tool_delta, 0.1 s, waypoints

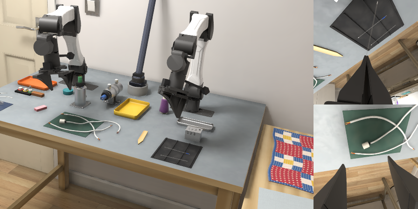R -335 563 1370, 14 97 -17, 97 -17 -18, 75. L 125 577 1221, -20 91 -37, 29 -30 -91, 0. Camera 1543, 3 40 91, 100 -8 0

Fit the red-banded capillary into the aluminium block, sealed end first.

R493572507487496493500 L518502463485475473499
